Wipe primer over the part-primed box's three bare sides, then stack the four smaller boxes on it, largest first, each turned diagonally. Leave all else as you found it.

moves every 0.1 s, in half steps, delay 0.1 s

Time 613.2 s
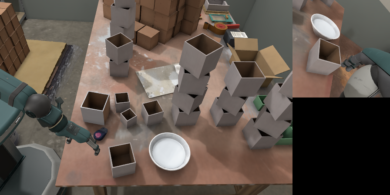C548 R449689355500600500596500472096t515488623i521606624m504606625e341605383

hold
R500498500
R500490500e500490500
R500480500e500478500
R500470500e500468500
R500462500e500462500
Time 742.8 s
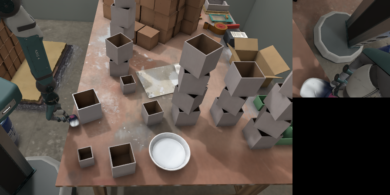C548 R414721409557580519424560474000t512536624i523545624m505549626e396574402

R505410506
R512416508
R517444507
R517480507
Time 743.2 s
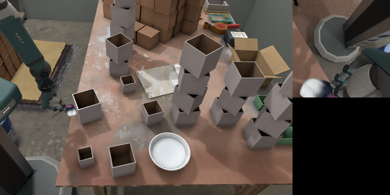C548 R414702409557580519424560474000t512536624i523545624m505549626e383559392

R513518506
R508546506
R504574508
R504594508
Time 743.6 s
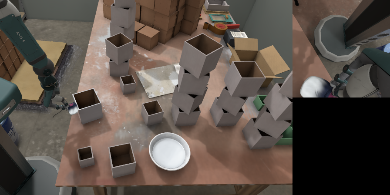C548 R417704411557580519424560474000t512536624i523545624m505549626e385561393

R503602507
R504596501
R505566489
R509532480
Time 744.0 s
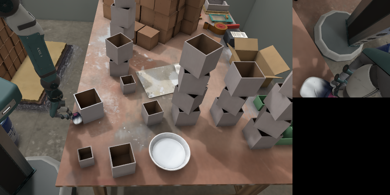C548 R418725412557580519424560474000t512537624i523545624m505549626e399578405

R501510481
R491496489
R482462502
R475424515
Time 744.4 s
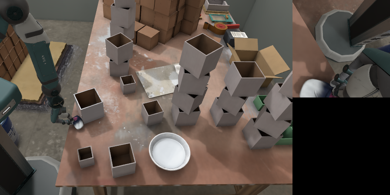C548 R418728409557580519424560475000t512536624i523545624m505549626e402581404

R474406521
R475404522
R482402519
R484400516500502500500
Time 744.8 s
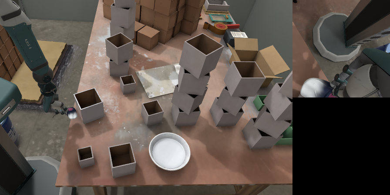C548 R412710412557580519425560475000t512536624i523545624m505549626e387565399

R488400514502508497500
R494406515505512496500
R498442511504508498500
R501480503
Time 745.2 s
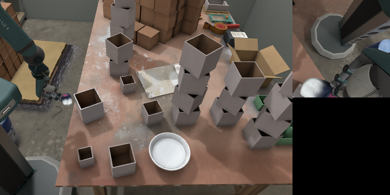C548 R410689416560578518425562480000t512536624i523545624m505549626e370552386

hold
R502500501500500500500
R498500499
hold
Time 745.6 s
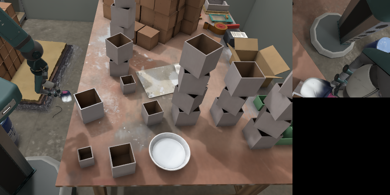C548 R410686416560578518425563481000t512536624i523545624m505549626e369551384

R500490500501502498500
R500454507505508496500
R498418513509516494500
R497402515509520494500
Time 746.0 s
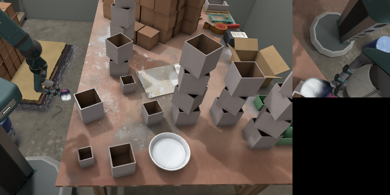C548 R410682417562577518425564484000t512536624i523545624m505549626e365549381

R499400516509520494500
R502400518511520495500
R501410516511518495500
R500446507507510497500
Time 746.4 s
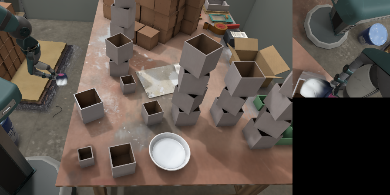C548 R410660420567573514427568500000t512536624i523545624m505549626e351545366

hold
hold
hold
hold
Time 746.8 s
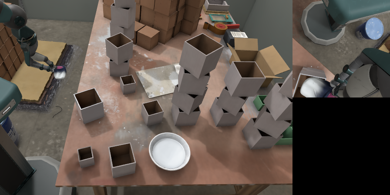C548 R410654421569572513428569505000t512536624i523545624m505549626e347545362

hold
hold
hold
hold
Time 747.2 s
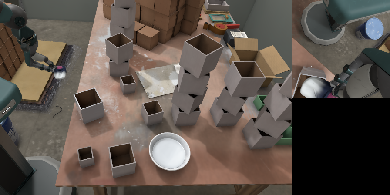C548 R410654421569571513428569505000t512536624i523545624m505549626e347545362

hold
hold
hold
R518524530501522506500
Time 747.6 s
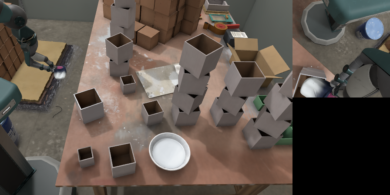C548 R410654421569571513428569505000t512536624i523545624m505549626e347545362

R539550560500544510500
R549564577498552513500
R547564576497554512500
R543562571498554511500
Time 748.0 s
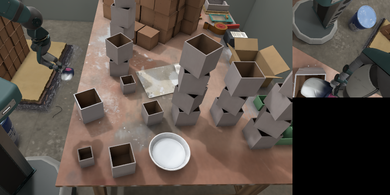C548 R417663431565576495427564523000t512536624i523545624m505549626e360547378

R545562569497554508500
R548564572497556508500
R550564573495556507500
R548564572495556507500
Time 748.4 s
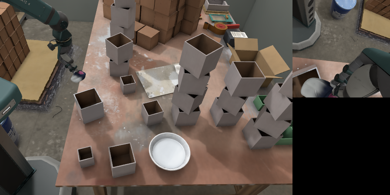C548 R426676445551580468438560550000t512536624i523545624m505549626e377559398

R544560567497552505500
R529538542499534502500
R510512514500512500500
hold
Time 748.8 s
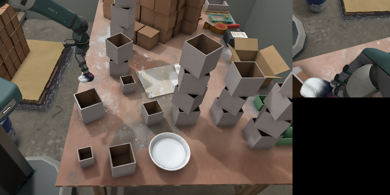C548 R434688457533580449456560566000t512536624i523545624m505549626e388575412

hold
hold
hold
hold
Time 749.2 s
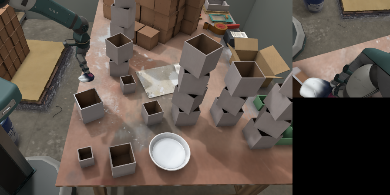C548 R434688457533580450456560567000t512536624i523545624m505549626e388575412

hold
hold
hold
hold
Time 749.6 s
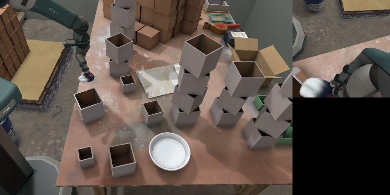C548 R434688457533580450456560567000t512536624i523545624m505549626e388575412

R506506499
R526542501
R542578499
R528580495
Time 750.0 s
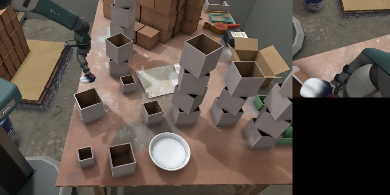C548 R436691457533580450456560567000t512536624i523545624m505549626e390578413

R502566489
R492574490
R496592495
R501602498
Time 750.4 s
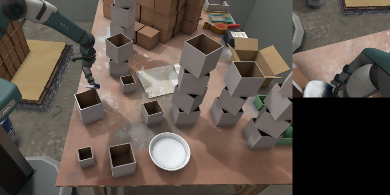C548 R439708456533580449456560567000t512537624i523545624m505549626e395588417

R498598496
R478566483
R461532476
R466510486
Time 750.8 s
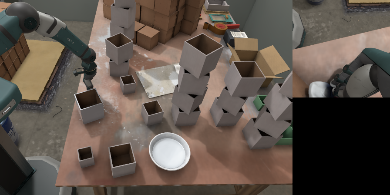C548 R437727454533580449456560567000t512537624i523545624m505549626e399600421

R481498504
R492464512
R498428513
R502410508
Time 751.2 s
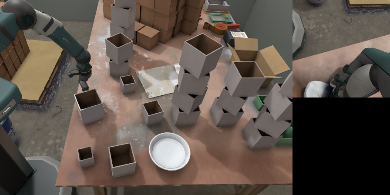C548 R432726454533580450456560567000t512536624i523545624m505549626e396596422

R507408505
R511408498
R513414492
R512444486
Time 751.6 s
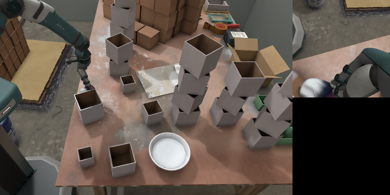C548 R434706455533580450456560567000t512536624i523545624m505549626e392583416

R509480484
R500518486
R492546487
R492574490
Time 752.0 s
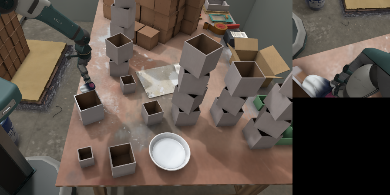C548 R435700452533580450456560567000t512536624i523545624m505549626e392579413

R496594495
R501602498
R498598496
R480568484
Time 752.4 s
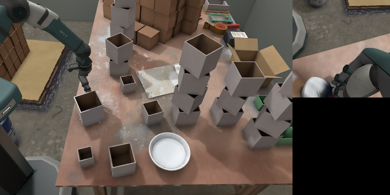C548 R434719451533580449456560567000t512536624i523545624m505549626e396591419

R463534477
R466510486
R479496502
R494464513
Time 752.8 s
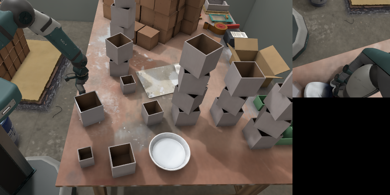C548 R428729448533580450456560567000t512536624i523545624m505549626e397595421

R500428514
R502410508
R505408503
R511410498
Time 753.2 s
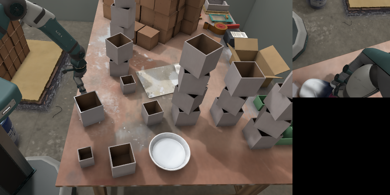C548 R428716450533580450456560567000t512536624i523545624m505549626e393586418

R513414492
R511442488
R507480486
R500520486
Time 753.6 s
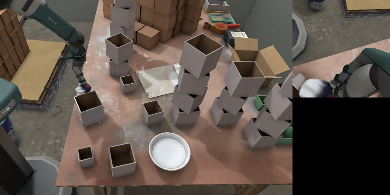C548 R430699449533580450456560567000t512536624i523545624m505549626e389575412

R493548485
R492574490
R498592496
R501602498
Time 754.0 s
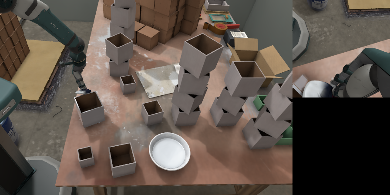C548 R429708446533580450456560567000t512537624i523545624m505549626e392580414

R497598493
R480568484
R464534475
R467510487
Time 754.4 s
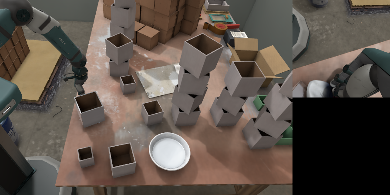C548 R428727444533580449456560567000t512537624i523545624m505549626e396592419

R482496502
R492464512
R498428513
R502410511
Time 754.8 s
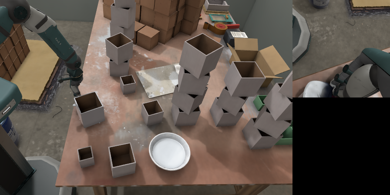C548 R423726444533580450456560567000t512536624i523545624m505549626e394589419

R508408506
R513410499
R515416493
R511444488
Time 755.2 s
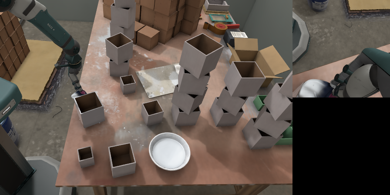C548 R424706445533580450456560567000t512536624i523545624m505549626e389576413

R507480486
R500518486
R493546485
R494574491
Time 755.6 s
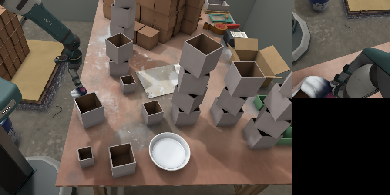C548 R426700443533580450456560567000t512536624i523545624m505549626e388573409

R498586496
R501560498
hold
hold
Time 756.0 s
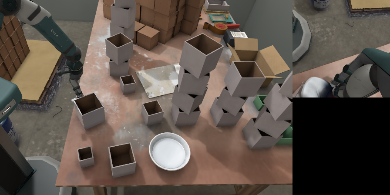C548 R425715442533580449456560567000t512537624i523545624m505549626e393582415

R498500499
hold
R501524498
R499564497
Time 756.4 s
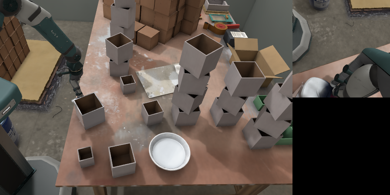C548 R425716441533580450456560567000t512537624i523545624m505549626e393582415

R490574490
R473550479
R464520478
R473506494
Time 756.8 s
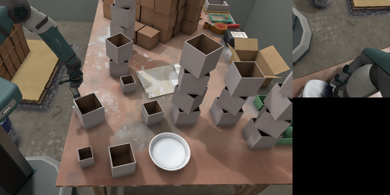C548 R423728439533580449456560567000t512537624i523545624m505549626e395590419

R485482507
R492446512
R496416509
R499408504
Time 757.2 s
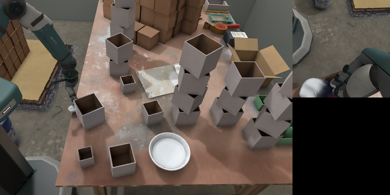C548 R419723440533580450456560567000t512536624i523545624m505549626e392585418

R504408498
R507408493
R507428486
R509462484
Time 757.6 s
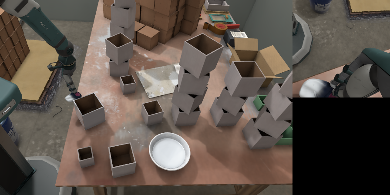C548 R419703439533580450456560567000t512536624i523545624m505549626e386571409

R508502488
R507534493
R506562495
R506584495
